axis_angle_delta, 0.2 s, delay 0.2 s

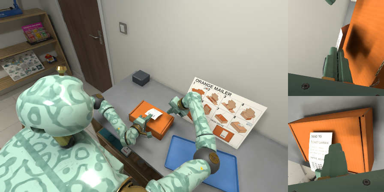R 598 -97 968, -1 51 -86, 1 -86 -51, 0. L 507 -13 950, 99 0 -17, -17 0 -99, 0. Base. Camera 51 -277 1657, 58 40 -71, 59 -81 2

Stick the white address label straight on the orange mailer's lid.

right position: 0.1 0.2 -0.1
left position: 0.1 0.0 -0.7; rotation: -0.32 0.13 -0.94 0.1; gripper: 0.0
base: 0.0 0.0 0.0
